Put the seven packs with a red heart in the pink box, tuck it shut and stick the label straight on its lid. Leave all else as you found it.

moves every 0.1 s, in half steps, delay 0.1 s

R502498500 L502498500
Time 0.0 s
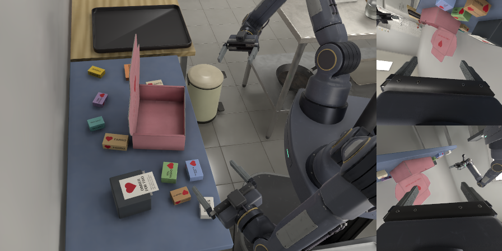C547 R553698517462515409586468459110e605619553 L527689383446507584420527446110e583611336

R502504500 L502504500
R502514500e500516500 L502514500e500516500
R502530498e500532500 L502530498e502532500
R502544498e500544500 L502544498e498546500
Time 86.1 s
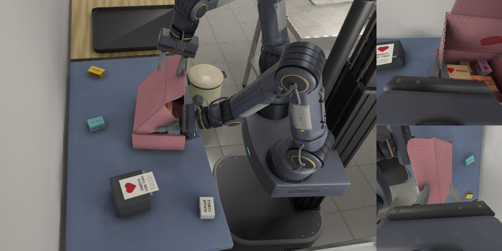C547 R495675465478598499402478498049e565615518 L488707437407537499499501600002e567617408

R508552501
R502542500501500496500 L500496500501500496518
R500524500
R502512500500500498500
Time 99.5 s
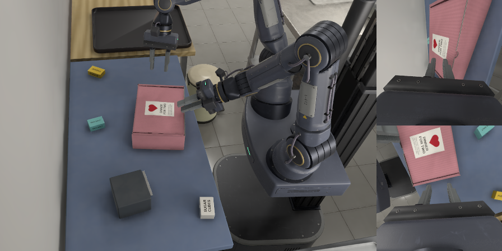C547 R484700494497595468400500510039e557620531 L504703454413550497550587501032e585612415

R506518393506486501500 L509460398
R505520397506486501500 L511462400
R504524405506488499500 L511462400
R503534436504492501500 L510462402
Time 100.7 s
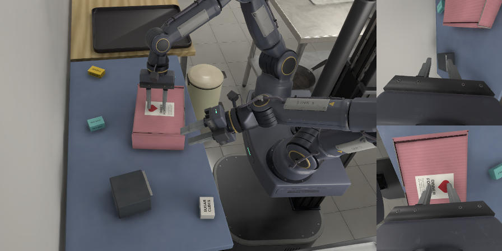C547 R484712465500597474400500497039e546625517 L508688413413550498550587501040e617621378

R536484504
R532502503
R520514501
R510520502
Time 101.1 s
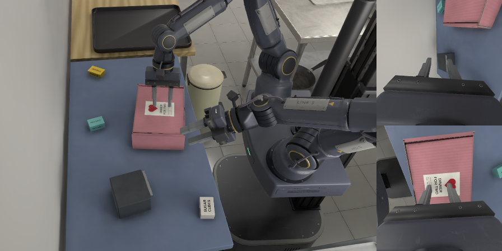C547 R490710465500597474400500497039e550622519 L508687413413550498550587501040e617621378

R504518501
R502512500
hold
L500500500
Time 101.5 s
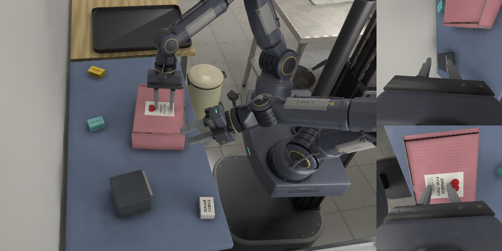C547 R491712465500597474400499497039e550622519 L508687413413550498550587501040e617621378

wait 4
L500498502
hold
hold
L500500502
hold
hold
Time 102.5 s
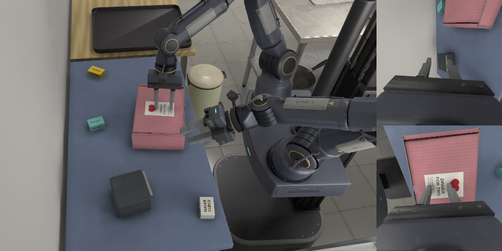C547 R491712465500597474400499497039e550622519 L507688413413550498550587501040e616621378

R502490500
R502468502
R504436515498504500500
R509418532498512500500
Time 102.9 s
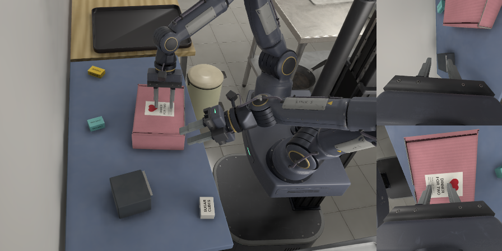C547 R490710465500597474400500497039e551622519 L507688413413550498550587501040e616621378

R512426559496522499500
R515448580496528501500
R519462594496534501500
R519466594496534501500 L502498500
